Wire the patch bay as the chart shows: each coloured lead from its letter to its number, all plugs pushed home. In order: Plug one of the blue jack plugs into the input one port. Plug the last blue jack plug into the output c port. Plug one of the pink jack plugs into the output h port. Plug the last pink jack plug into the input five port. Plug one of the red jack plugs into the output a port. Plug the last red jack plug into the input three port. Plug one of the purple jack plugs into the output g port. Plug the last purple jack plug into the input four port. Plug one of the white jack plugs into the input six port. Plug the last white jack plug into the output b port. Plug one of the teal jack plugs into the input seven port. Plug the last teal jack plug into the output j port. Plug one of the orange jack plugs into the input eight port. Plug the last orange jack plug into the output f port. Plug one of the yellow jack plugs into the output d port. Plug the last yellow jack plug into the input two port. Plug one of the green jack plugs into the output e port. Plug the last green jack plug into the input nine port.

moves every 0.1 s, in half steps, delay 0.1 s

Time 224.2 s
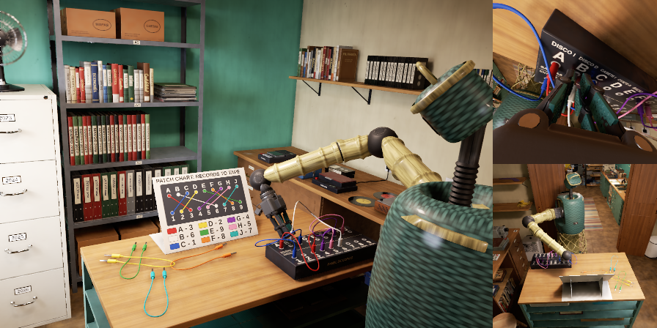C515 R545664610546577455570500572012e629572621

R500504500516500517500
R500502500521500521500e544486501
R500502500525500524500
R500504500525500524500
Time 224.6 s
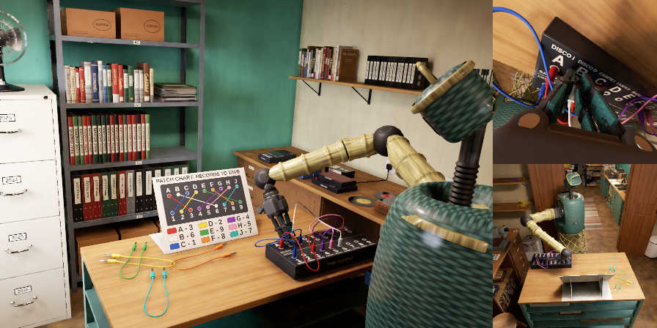C515 R545665610536586465570500572012e637569621

R500506500525500524500
R500504500525500524500
R502506500523500522500e551492498
R502510500521500521500
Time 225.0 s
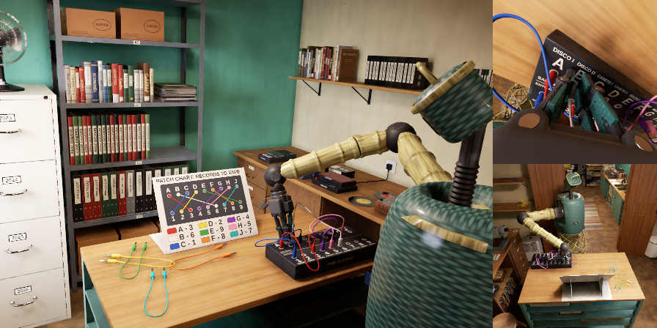C515 R545665609520596481569500572012e647566620

R502514500516500517500
R502520500511500510500
R500524500507500505500
R500522500
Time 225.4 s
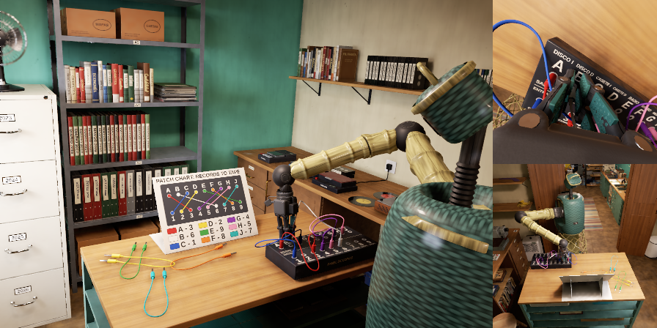C515 R545666609510599490569500572012e651566620

R500520500504500503500
R502520500
R502522500
hold
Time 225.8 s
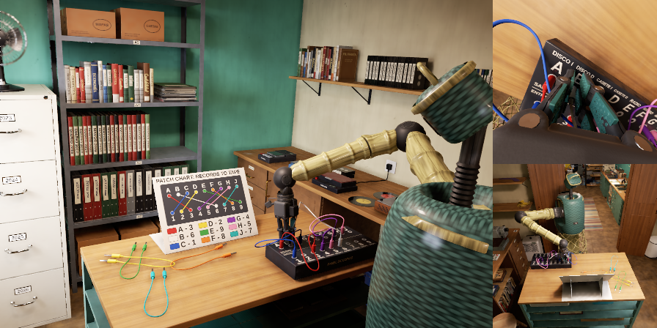C515 R545667609509599491569500572012e651566620

hold
R498502502500500500500
hold
hold
hold
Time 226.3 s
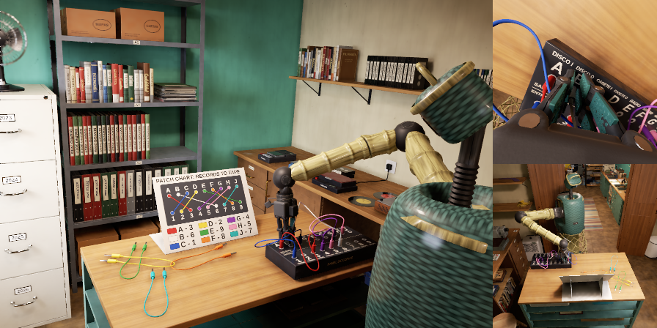C515 R545667609510599490569500572012e651566620

R500500500500500500500
hold
hold
hold
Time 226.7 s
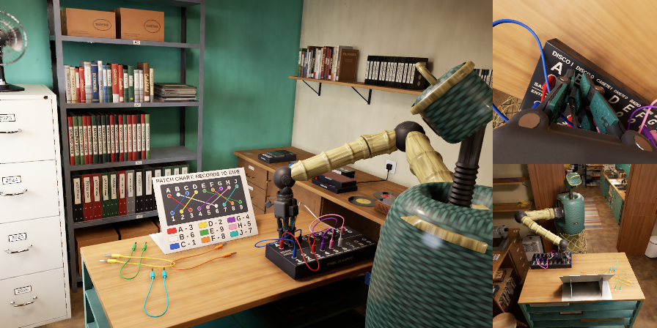C515 R545667609510599490569500572012e651566620

hold
R498500500500500500511
hold
hold
hold
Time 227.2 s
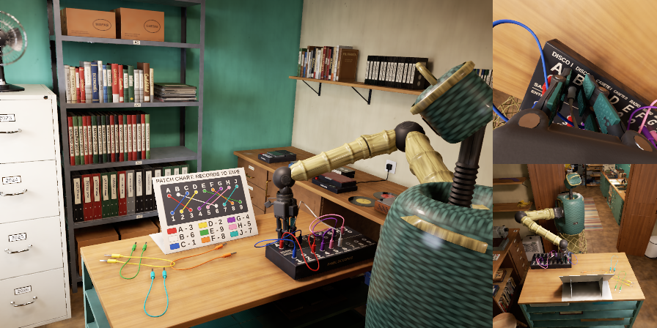C515 R544667610510599490569500572023e651566620

R500500498502500500500
R500500500
R498482502502502502500
R493452505
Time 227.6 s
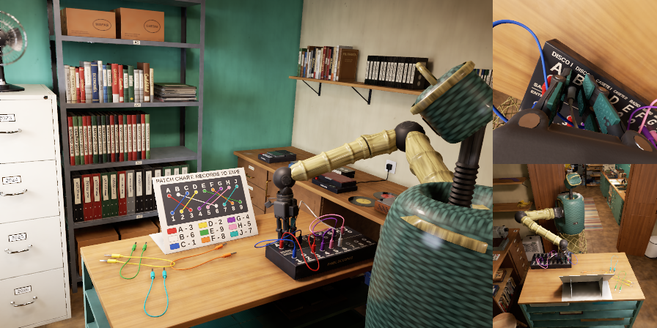C515 R544666610509599491570500572023e652565620

R489422504502500502500
R482402501502500502500e508466487
R474392496504502503500e502462484
R469390491506504503500e495456481
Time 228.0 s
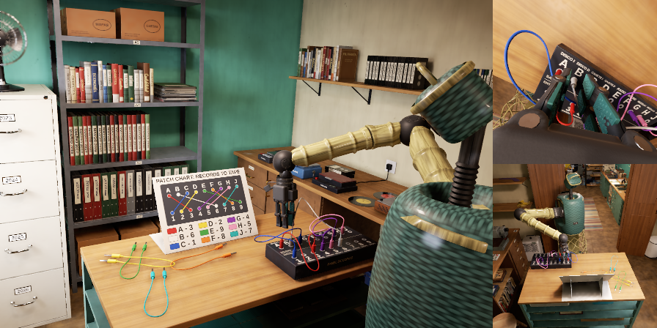C515 R541645610506600493570501571023e654557617

R458396481507508505507e483452479
R444406471509510507500e469448477
R429422461511512508500e451448476
R414442454513514510500e435452474
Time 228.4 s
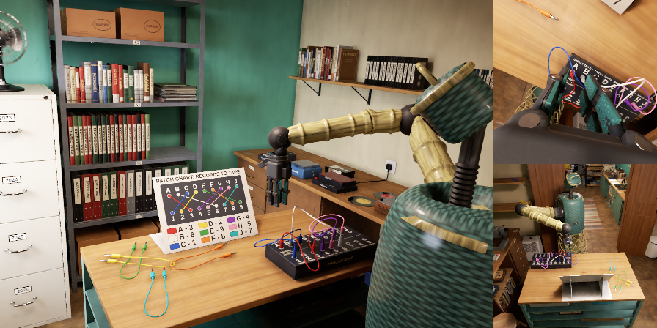C515 R529624604501600499575500566031e647546612

R404460455515516510500e422454470
R398474456515518510500e412458468
R394482455517518511500e407460463
R394490455518518513500e404462457
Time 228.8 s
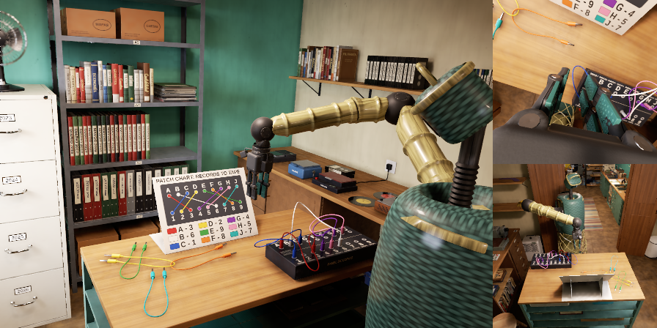C515 R507617594494599510583499555031e628536604

R396496455522518514500e403462450
R395496457526516516500e400460442
R396498455530516517500e397460431
R398498456534516517500e395462419
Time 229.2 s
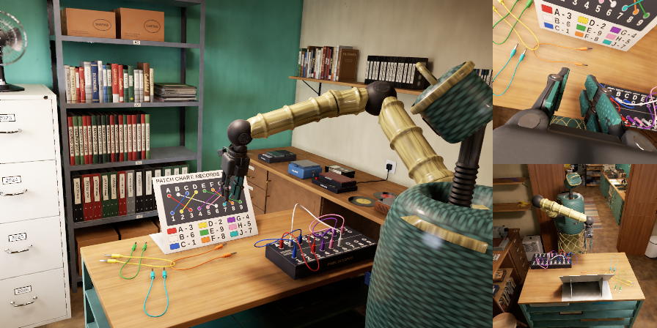C515 R484616584486595529590500544030e605528591

R400504456536516516500e389468408
R400508456538514516500e384476401
R401520458538514514500e381490396
R405532459536512514500e379508396
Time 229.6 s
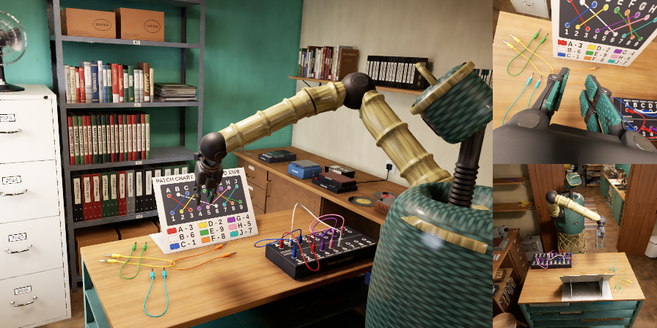C515 R462619574481581555594500533031e580523569

R411550462533510511500e383528405
R420568465527508508500e389548418
R433588473519506505500e403562436
R450600482514504504500e418568455
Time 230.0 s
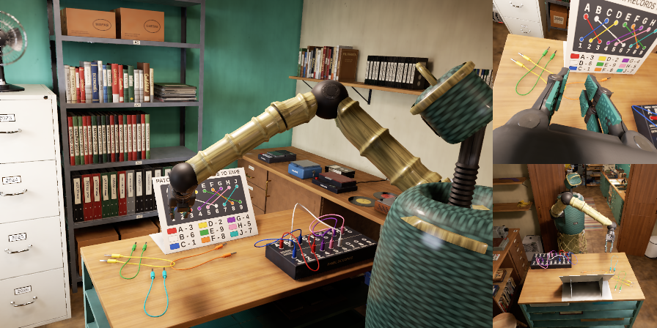C515 R444633566481568571597500526031e556533551

R465608489510502504500e432570471
R477614492506502503500e442572483
R485610496504500503500e453568489
R492602497e462564496
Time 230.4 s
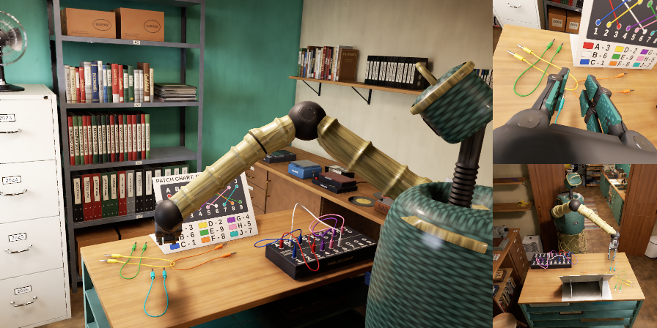C515 R438657563482564574597500524030e543548546

R498586500e470554497
R500570500e478544499
R500550500500500500500e484534500
R500532500e490522500
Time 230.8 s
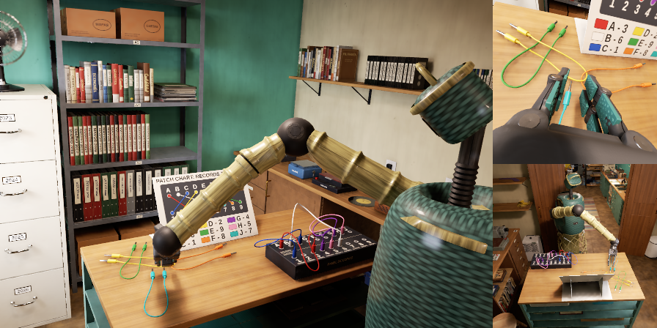C515 R437673563482564574597500524031e537559545

R500516500
hold
hold
hold
R500502498
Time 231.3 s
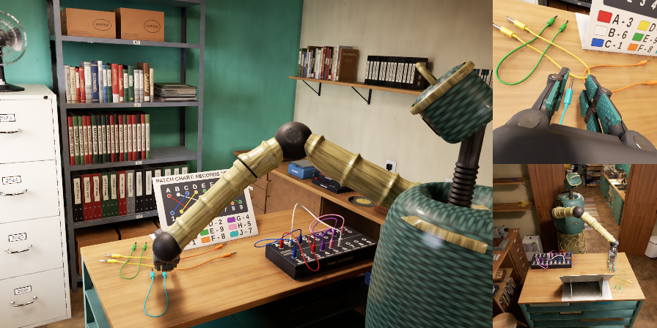C515 R437675563481564574597500524030e537560545

R499506496e497512506
R497508493500502500500e498518512
R497510495e498520512
R498510500e500518514
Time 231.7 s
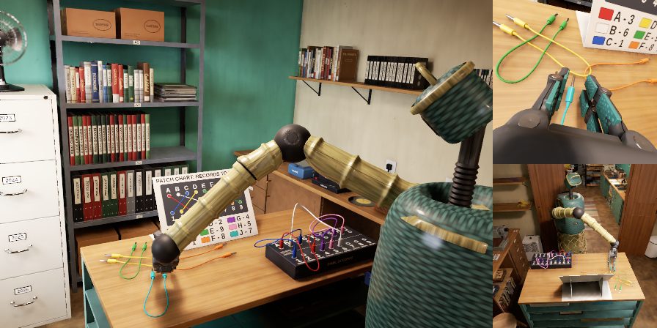C515 R437677562482564574597500523031e536563547

R500510500e500516514
R502510500e499512508
R500512500
R500510500
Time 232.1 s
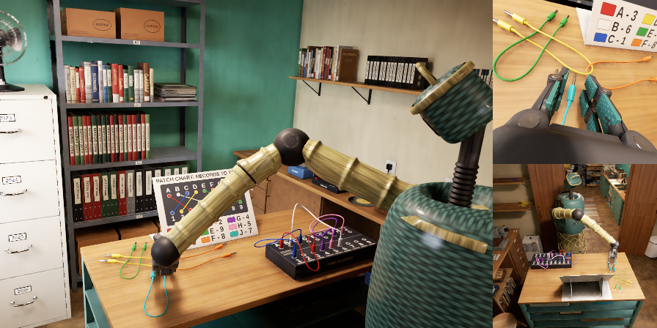C515 R437679562482564575597500523031e536566549

R500510500
R500510500
R500512500
R500500500
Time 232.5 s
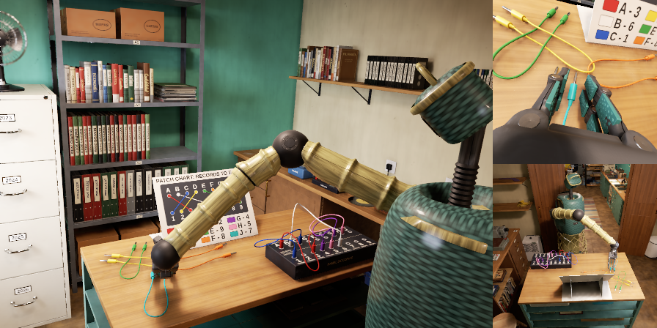C515 R437681562482564575597501523030e535567549

hold
hold
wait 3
R500500500500500500469
hold
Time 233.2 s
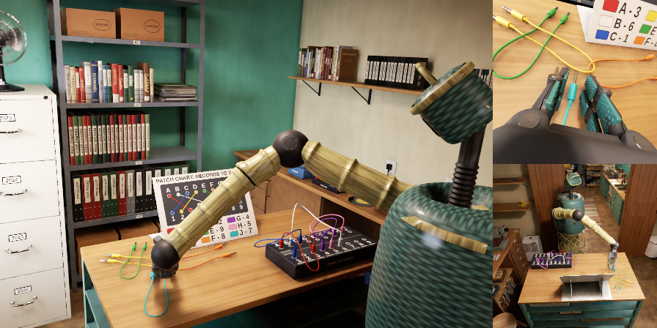C515 R437681562482564575597500523030e535567549

hold
hold
hold
hold
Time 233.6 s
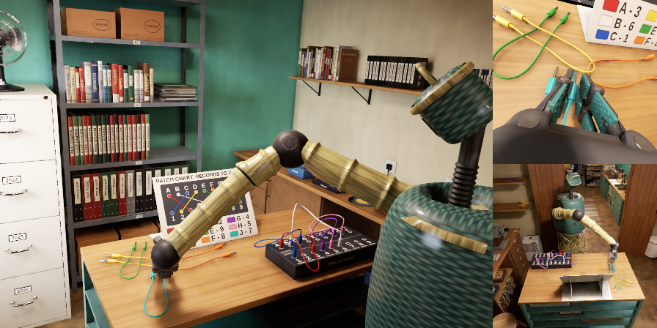C515 R437681562482564575597500523012e535567549

R500490500
R500476500500500498500
R500454500498500498500
R500434500e521460509
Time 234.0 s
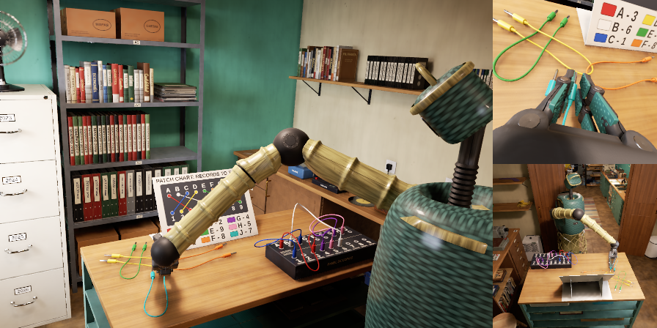C515 R436676562482565574597500523012e537563548

R498414500494500499500e530452517
R494402497490498498500e532446515
R492394497486500496500e536446518
R490394496485500496500e536452518
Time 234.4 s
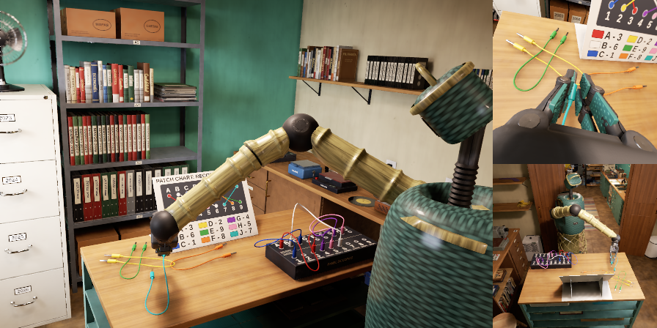C515 R435655562483570570597500524012e544552552

R488394498485500496500e534460517
R490394496485500496500e530464515
R490392498486500498500e531464511
R492394497486500498500e525468508
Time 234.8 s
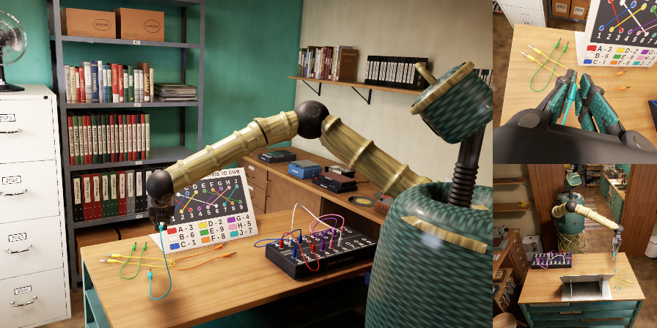C515 R433631561485578561597500524012e551543555

R492392497486500496500e524470504
R494392499488500496500e520472499
R496394499490500498500e517474497
R496396499490500498500e513476494
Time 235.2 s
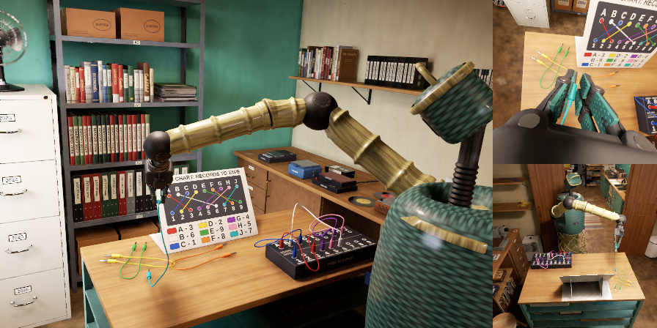C515 R432607561487583554597500524012e556537556

R496404499492500499500e510480489
R496414499494500499500e506484489
R498428498496500497500e502488488
R498438500496500497500
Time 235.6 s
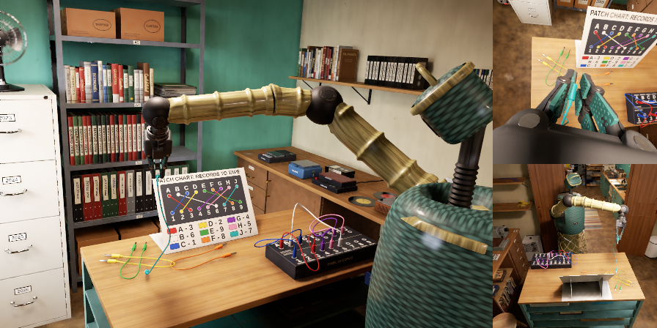C515 R432588561488586549597500524012e557533553

R498448500496500499500
R500452500496500499500
R500452500
R498450500498500500500
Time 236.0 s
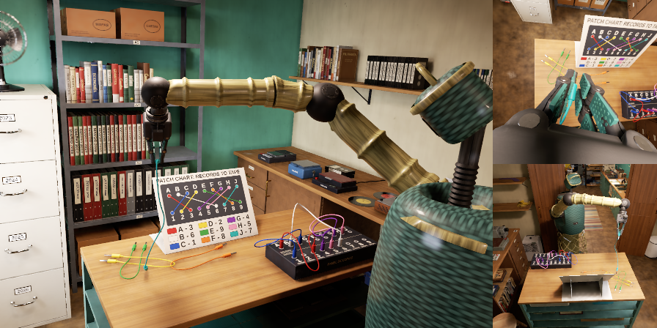C515 R431577561489588547597500524012e557530551

R498440498496500499500e496496487
R498430498496500499500e493496483
R500422500494500499500e490494474
R500420500e487496470
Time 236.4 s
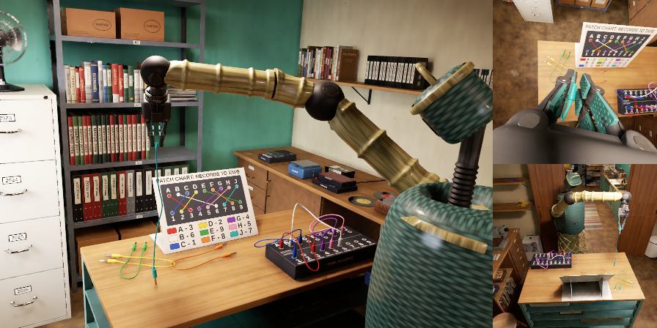C515 R431562561489589543597500524012e556529546

R498432498496500499500
R498448498
R500464502
R500478500500500500500
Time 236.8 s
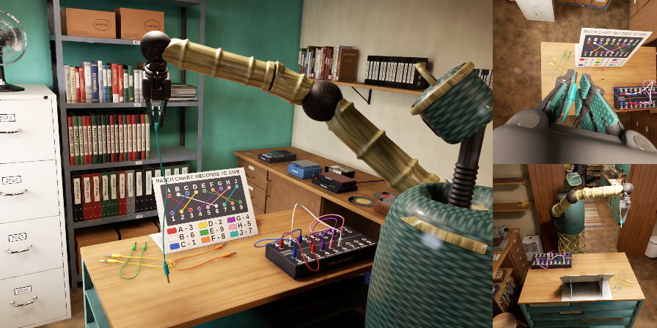C515 R431550561490590542597500524012e553529540

R500490500
hold
R500500500
hold
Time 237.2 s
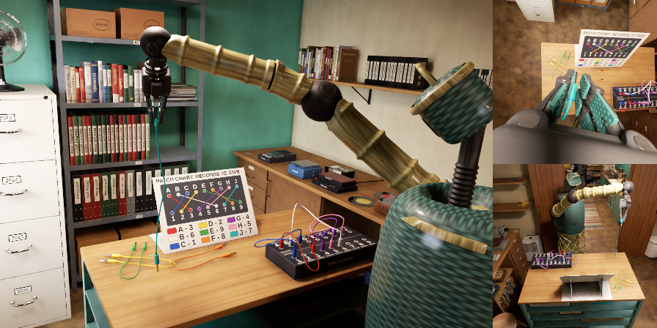C515 R431548561490590541597500524012e553529540

hold
hold
hold
hold
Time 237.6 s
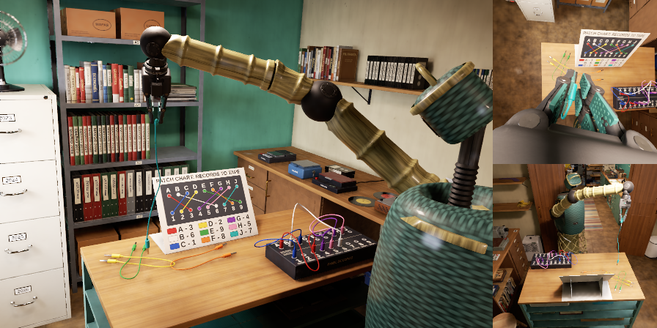C515 R431548561490590541597500524012e553529540

hold
hold
hold
hold
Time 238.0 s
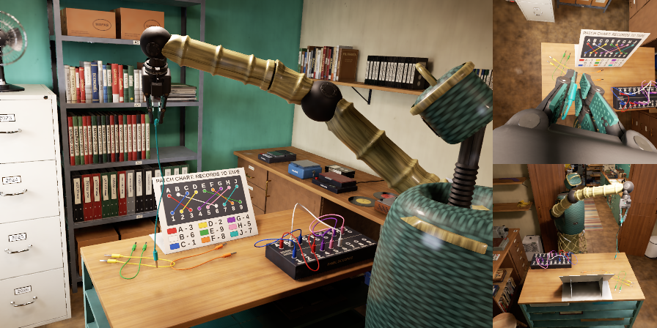C515 R431548561490590541597500524012e553529540

hold
hold
hold
hold
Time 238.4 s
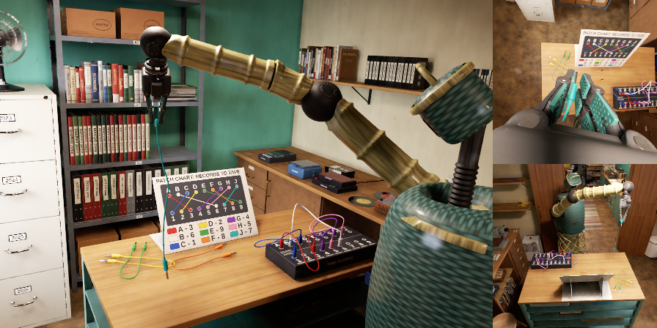C515 R431548561490590541597500524012e553529540

hold
hold
hold
hold
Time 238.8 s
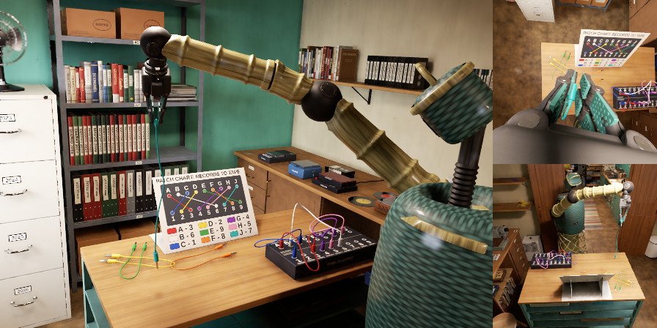C515 R431548561490590541597500524012e553529540

hold
hold
hold
hold
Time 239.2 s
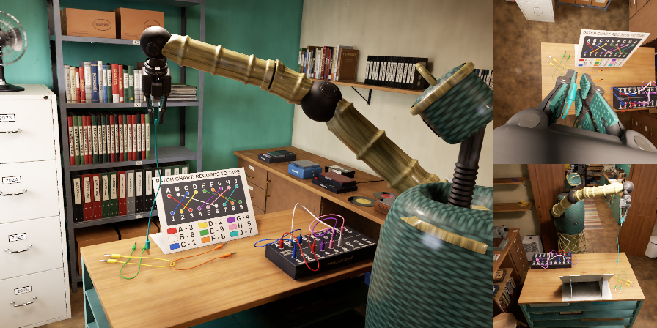C515 R431548561490590541597500524012e553529540

hold
hold
hold
hold
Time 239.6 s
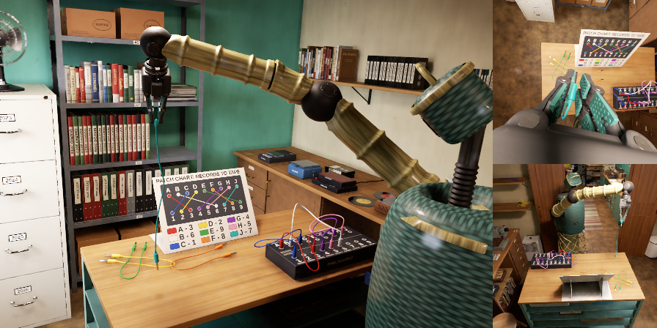C515 R431548561490590541597500524012e553529540

hold
hold
hold
hold
